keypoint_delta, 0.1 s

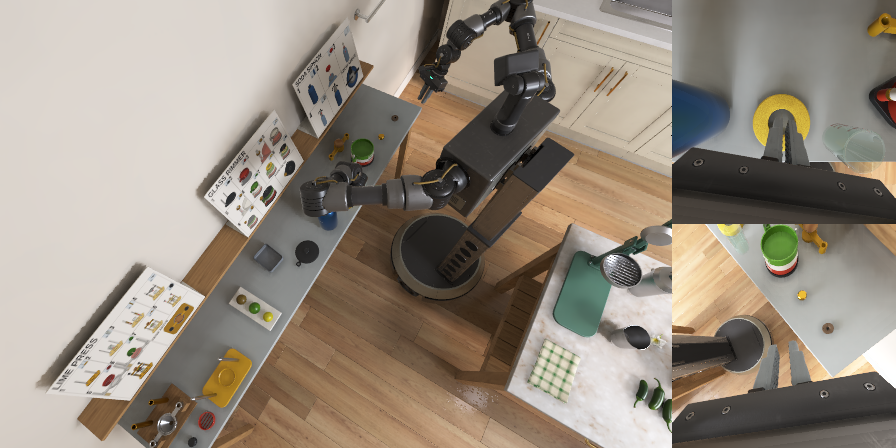R 295 1206 1088, -36 90 -23, -53 0 85, 15. L -57 1386 722, -26 94 23, 66 0 75, 6. Base. Camera 2250, -6 92 38, 100 7 0

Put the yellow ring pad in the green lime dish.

R499500500 L501528499502500502496499496 B500500500
